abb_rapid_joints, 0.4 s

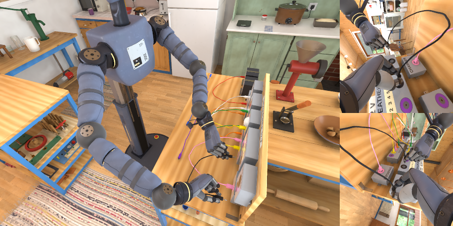R joints 64 46 -75 50 -34 49 26, 714 -320 1033, 80 17 -58, -21 98 0, 2, tips 14 34 125, 16 57 126, 7 45 63, -11 43 56, -22 42 51. L joints 59 -2 -77 65 8 -40 -10, 677 -144 1035, 81 17 -57, -21 98 0, 2, tips 18 -35 124, 16 -57 126, 7 -45 63, -10 -43 56, -22 -42 51. Torso joints 846. Base. Camera 743 -580 1691, -44 56 -70, 82 56 -7
T_ROB_R: MoveAbsJ [63.6,46.0,-75.4,49.7,-34.2,49.4,26.3], vmax, fine, tool0;
T_ROB_R: g_MoveTo 1.8;
T_ROB_R: Set_thumb [14.3,34.5,124.7];
T_ROB_R: Set_index [16.4,57.3,126.4];
T_ROB_R: Set_middle [6.7,45.3,63.0];
T_ROB_R: Set_ring [-10.6,43.3,56.1];
T_ROB_R: Set_little [-21.8,41.7,51.1];
T_ROB_L: MoveAbsJ [58.8,-1.5,-77.1,64.8,7.8,-39.9,-10.2], vmax, fine, tool0;
T_ROB_L: g_MoveTo 1.7;
T_ROB_L: Set_thumb [17.9,-34.5,124.4];
T_ROB_L: Set_index [15.8,-57.4,125.9];
T_ROB_L: Set_middle [6.5,-45.0,63.0];
T_ROB_L: Set_ring [-10.3,-43.1,56.0];
T_ROB_L: Set_little [-21.9,-41.7,51.2];
Set_torso [846.0];
Set_base [0.0,0.0,0.0];

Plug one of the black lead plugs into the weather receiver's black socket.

T_ROB_R: MoveAbsJ [63.7,45.9,-75.4,49.7,-34.2,49.3,26.4], vmax, fine, tool0;
T_ROB_R: g_MoveTo 0.0;
T_ROB_R: Set_thumb [16.3,43.8,122.5];
T_ROB_R: Set_index [17.8,47.0,123.2];
T_ROB_R: Set_middle [6.7,45.3,62.9];
T_ROB_R: Set_ring [-10.8,43.4,55.9];
T_ROB_R: Set_little [-21.2,41.7,51.3];
T_ROB_L: MoveAbsJ [61.2,0.0,-78.9,63.7,16.0,-34.7,-15.7], vmax, fine, tool0;
T_ROB_L: g_MoveTo 0.0;
T_ROB_L: Set_thumb [16.9,-44.7,121.3];
T_ROB_L: Set_index [17.8,-46.6,122.9];
T_ROB_L: Set_middle [6.5,-45.0,63.8];
T_ROB_L: Set_ring [-10.3,-43.1,56.8];
T_ROB_L: Set_little [-21.5,-41.7,51.3];
